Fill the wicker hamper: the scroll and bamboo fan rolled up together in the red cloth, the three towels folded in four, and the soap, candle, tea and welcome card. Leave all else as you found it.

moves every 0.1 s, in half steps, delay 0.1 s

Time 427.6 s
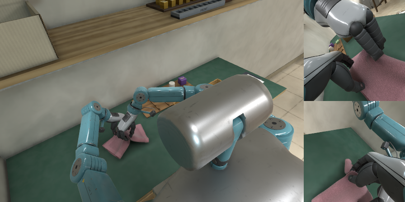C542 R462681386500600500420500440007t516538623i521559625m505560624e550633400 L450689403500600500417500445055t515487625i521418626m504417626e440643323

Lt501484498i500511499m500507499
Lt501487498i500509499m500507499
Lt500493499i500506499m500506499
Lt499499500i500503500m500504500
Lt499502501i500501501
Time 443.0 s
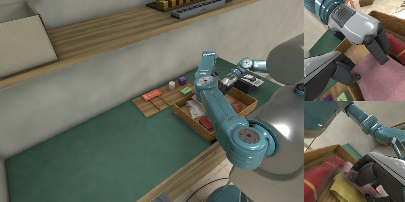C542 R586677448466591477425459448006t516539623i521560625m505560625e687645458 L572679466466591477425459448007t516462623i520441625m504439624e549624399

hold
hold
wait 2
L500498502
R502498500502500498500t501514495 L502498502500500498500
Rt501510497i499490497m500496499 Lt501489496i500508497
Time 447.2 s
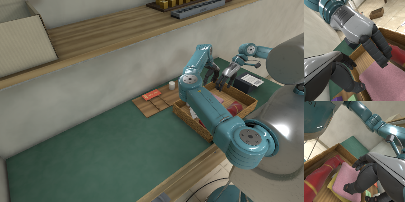C542 R589662451485598491417483447057t515511625i521583625m504583625e683633463 L573663467486598490421483441057t515489625i521417626m504417625e531616395

hold
R500498504502504498500 L494498496502496498500i500499500m500499500
R502496506504508496500i500501500m500501500 L486494493504492496500t500502500i500498500m500498500
R503496508505512492500 L473490490507488491500
R501494510505518488500t500499500 L463486486509482489500t500502500i500498500m500498500
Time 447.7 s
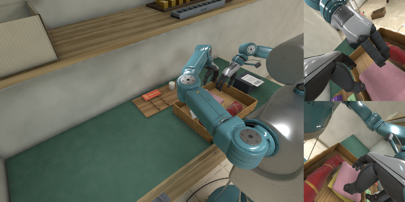C542 R589661451488599492415486450058t515511625i521583625m504583625e683632463 L571663466488599492423486438059t515490625i521416626m504416625e525617392

R499492516507524486500 L453484481509478487500
R497492520507526486500i500501500m500501500 L447484479511474487500t500502500i500498500m500498500
R493494520505528488500 L445486480509472489500t500502500
R489498521503530492500t500499500 L445490480506470494500t500503500i500498500m500498500e445492453
R485500523504530496500e494488504 L443494480502470496500e453486457
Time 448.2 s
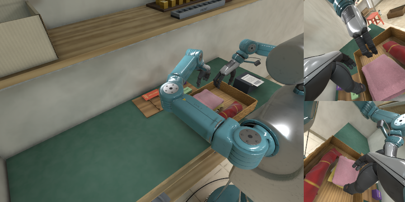C542 R589660456499600499405499470059t515510625i521584625m504584625e681628464 L558659461499600500438499421064t515493625i521414626m504414625e508617380

R481500523502532500500 L441496480500468498500t500502500i500498500m500498500
R476500526500532500500 L439496480500468500500
R472504528500532500500i500501500 L439496480500468500500t500502500i500498500m500498500
R466506530500534500500 L437496480500468500500
R464506530500534500500 L437498480500468500500t500502500i500498500m500498500
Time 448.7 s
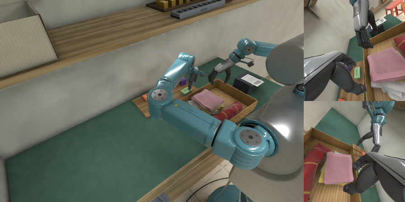C542 R583660463500600500400500499060t515509625i521585625m504584625e676627466 L542658456501600500464501407069t515495625i521411626m504411625e499615368

R462506533502534500500 L437498480498468500500t500502500
R458508535502534500500t500499500m500501500 L437500480498466502500t500502500i500498500m500498500
R458508533500534502500 L439500482500466502500
R458510533500532502500 L441500482500466500500e484488469
R458510531500532500500 L443498484500466500500t500501500m500499500
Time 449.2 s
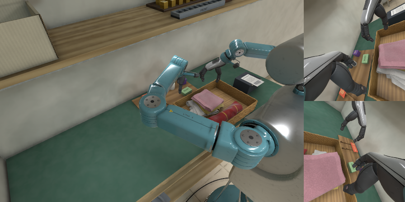C542 R572662472500600499405500530061t515509625i521585625m504585625e665628467 L526657451500600500494500400073t515497625i521409626m504409625e493613359

R458510531502530500500 L445498484500468500500i500499500m500499500
R458514529502530500500 L445500484500468500500t500501500
R456518527500530500500 L447500485500468500500t500501500i500499500m500499500
R454522527500528500500 L449500485500468500500
R452526527502528500500e443502494 L449500485498468500500t500501500i500499500m500499500
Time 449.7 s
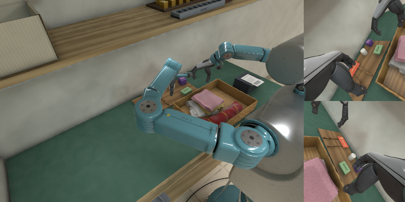C542 R560666479500600499417501556062t515508625i521585625m504585625e651629466 L511657446500600500524500403075t515498625i521408626m504408625e491613353

R450530525502528500500 L449500487500466500500
R447530523502526502500 L451500487500468502500
R453528521500524502500 L459500489500472502500
R461524517500520500500 L465500490500476500500e500492498
R473520512502514500500 L476500494500482500500
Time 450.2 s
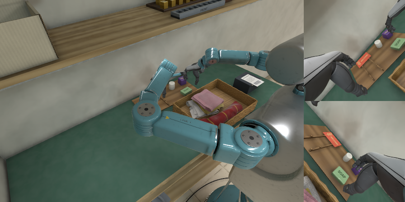C542 R548673485500600499431500572062t515508625i521585625m504585625e639631464 L500657443500600500548500412077t515499625i521407626m504407625e490612351

R481514509502508500500 L484500497500488500500
R490508505 L492500499
R496502500500502500500
hold
L502500500
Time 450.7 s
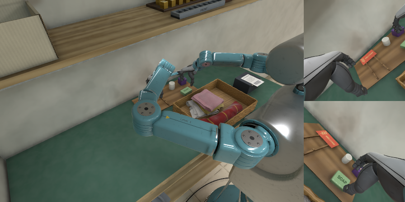C542 R544676487500600500437500578062t515508625i521585625m504585625e632632461 L496657442500600500557500418077t515499625i521407626m504407625e490611350

hold
R500504502
R500510502
R500520500
R500528500
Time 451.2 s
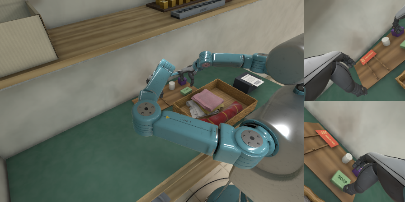C542 R544677487500600500437500578062t515508625i521585625m504585625e632632461 L496657442500600500556500417077t515499625i521407626m504407625e490611350

R500534500
R500538500 L500500500500498500500
R500540500t500501500m500499500
R500540498
R500536498
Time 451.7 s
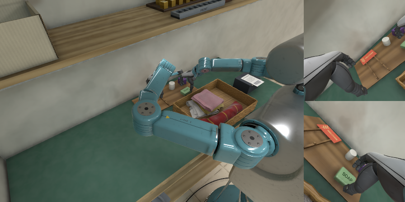C542 R544688487500600500437500578061t515509625i521585625m504585625e632638460 L496657442500600500557500418077t515499625i521407626m504407625e490611351

R500530500
R500522500i500499500
R500516500
hold
hold
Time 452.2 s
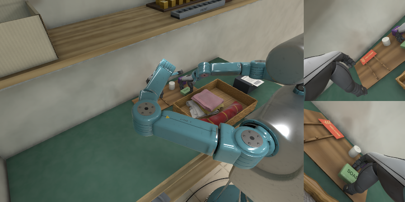C542 R544693487500600500437500578060t515509625i521584625m504584625e632640459 L496657442500600500557500418077t515499625i521407626m504407625e490611351

hold
Rt500504500i500495500m500495500
hold
Rt500504500i500495500m500495500
Rt500504500i500495500m500495500
Rt500504500i500495500m500495500
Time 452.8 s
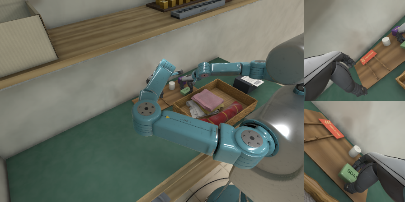C542 R544693487500600500437500578050t515513625i521578626m504579625e632640459 L496657442500600500557500418077t515499625i521407626m504407625e490611351

Rt500504500i500495500m500495500
Rt500504500i500495500m500495500
Rt500504500i500495500m500495500
Rt500501500i500499500m500500499
Rt501508499i500496499m500499499
Rt501514497i499493498m500498499
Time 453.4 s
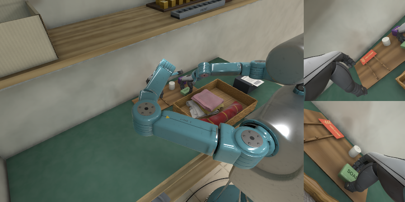C542 R544693487500600500437500578042t515516625i521573626m504574625e632640459 L496657442500600500557500418077t515499625i521407626m504407625e490611351

Rt501517497i499490498m500495499
hold
Rt501516497i500488498m500494499
hold
hold
R500490500e502488504
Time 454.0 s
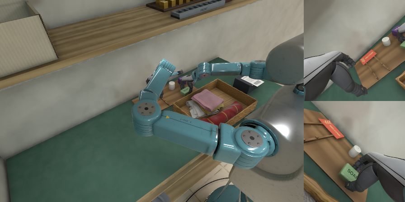C542 R544693487500600500437500578040t515518624i521573625m504573625e632640459 L496657442500600500557500418077t515499625i521407626m504407625e490611351

R500476500
R502456500
R504444500
R514432503
R528428504
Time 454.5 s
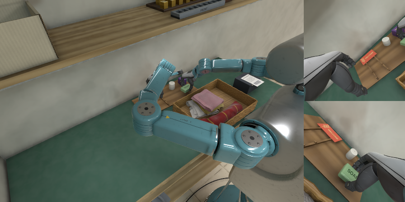C542 R544683487500600500437500578040t515518624i521573626m504573625e634635461 L496657442500600500557500418077t515499625i521407626m504407625e490611351

R546436505
R562454504500502500500
R572472501e571486519
R578486495500502500500e577490515
R585494488498502500500
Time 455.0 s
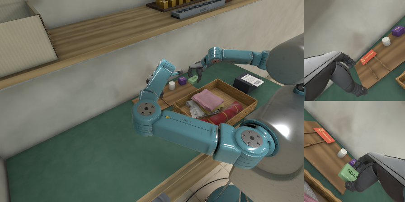C542 R559671488500600501438499578040t515518624i521573626m504573625e650630466 L496657442500600500557500418077t515499625i521407626m504407625e490611351

R589496484498504500500
R587498478
R580498471500502498500
R576500461
R573504453498502498500
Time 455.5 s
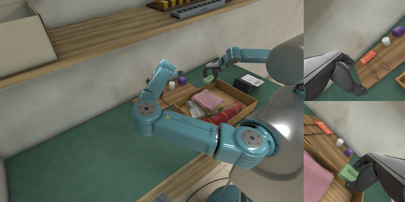C542 R582670482500600501440499580040t515518624i521573626m504573625e672631466 L496657442500600500557500418077t515499625i521407626m504407625e490611351

R573508447e567494486
R570512443500502500500e565496482
R559516446500502500500e553498483
R545524451
R530548462
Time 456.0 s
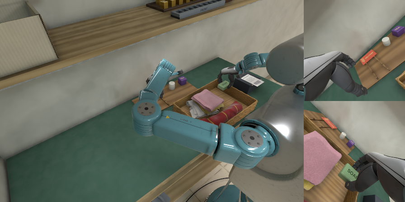C542 R599673469499600501441499581040t515518624i521573626m504573625e688630462 L496657442500600500557500418077t515499625i521407626m504407625e490611351

R520570473
R511574485
R504562494
R500546498
R500530500
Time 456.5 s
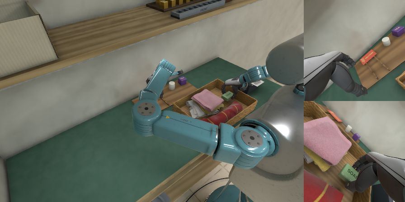C542 R603689464500600500441500581040t515518624i521573626m504573625e690637459 L496657442500600500557500418077t515499625i521407626m504407625e490611351

R500516500
hold
R500500500
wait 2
R500500500
R500504500
